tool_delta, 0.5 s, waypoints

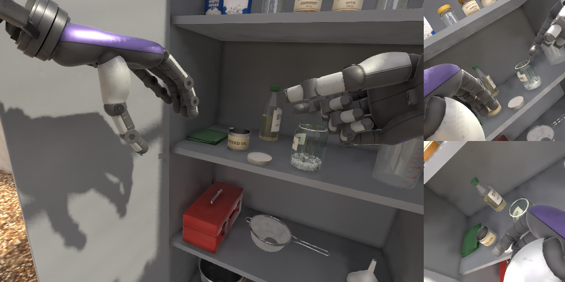R 183 59 461, -86 31 41, 50 32 80, 64, tips 26 20 218, 27 144 219, 11 76 130, -17 70 115, -37 68 104. L -93 128 484, 38 90 22, -61 42 -67, 119, tips 27 -9 218, 37 -154 219, 7 -155 219, -22 -156 213, -48 -159 190. Camera 292, 2 31 95, 100 -6 0

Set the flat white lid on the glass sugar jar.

R504554551512569526501t500499500i500501500m500500500r500500500l501500500 L511485526531511504501t500500500i500501500m500500500r500500500l500499500
